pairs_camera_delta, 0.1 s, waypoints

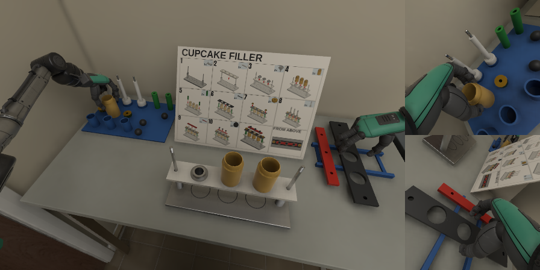R 453 47 577, 2 67 74, -98 -14 15, 64, tips 15 7 125, 24 86 126, 6 86 125, -10 40 66, -22 39 59. L -347 -123 724, 1 66 75, -45 68 -58, 42, tips 15 -18 125, 24 -75 126, 6 -75 125, -10 -40 66, -21 -39 59. Base. Head 11 43. Camera 1320, -2 -66 -75

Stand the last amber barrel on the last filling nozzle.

R: position x=+0 y=+0 z=+0 grip=+1 thumb thumb_x=+0 thumb_y=+0 thumb_z=+0 index index_x=+0 index_y=+0 index_z=+0 middle middle_x=+0 middle_y=+0 middle_z=+0 ring ring_x=+0 ring_y=+0 ring_z=+0 little little_x=+0 little_y=+0 little_z=-1 | L: position x=+0 y=+0 z=+0 rotation rx=+0.3 ry=-0.2 rz=+0.2 grip=-16 thumb thumb_x=+2 thumb_y=-18 thumb_z=-4 index index_x=-1 index_y=+7 index_z=-1 middle middle_x=+0 middle_y=+6 middle_z=-2 ring ring_x=+0 ring_y=+0 ring_z=-3 little little_x=+1 little_y=+0 little_z=-2 | base forward=+0 left=-1 turn_left=+0.0
